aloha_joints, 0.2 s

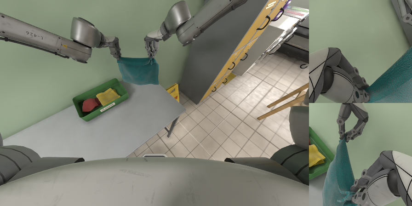R joints 123 37 -138 101 56 7 71, 682 20 1141, 4 8 -100, 53 85 9, 0, tips 17 40 135, 27 55 136, 7 55 136, -11 51 131. L joints 112 68 -130 119 29 -34 104, 684 213 1133, 17 -4 -98, -96 20 -18, 1, tips 16 -37 135, 24 -53 135, 8 -56 137, -12 -52 132. Torso joints 811. Base. Head 0 57. Camera 127 1 1496, 54 0 -84, 0 -100 0
[1.952, 1.183, -2.275, 2.076, 0.504, -0.587, 1.823, 0.01, 0.016, -0.037, 0.135, 0.024, -0.053, 0.135, 0.008, -0.056, 0.137, -0.012, -0.052, 0.132, 2.141, 0.642, -2.405, 1.755, 0.973, 0.123, 1.239, 0.00, 0.017, 0.040, 0.135, 0.027, 0.055, 0.136, 0.007, 0.055, 0.136, -0.011, 0.051, 0.131, 0.811, 0.000, 0.000, 0.000, 0.001, 0.999]

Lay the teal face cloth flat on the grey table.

[1.952, 1.183, -2.275, 2.076, 0.503, -0.587, 1.823, 0.00, 0.019, -0.062, 0.126, 0.022, -0.040, 0.131, 0.006, -0.047, 0.132, -0.012, -0.052, 0.132, 2.141, 0.643, -2.405, 1.756, 0.973, 0.123, 1.239, 0.00, 0.019, 0.063, 0.126, 0.022, 0.042, 0.131, 0.006, 0.049, 0.132, -0.011, 0.052, 0.131, 0.811, 0.000, 0.000, 0.000, 0.002, 0.998]
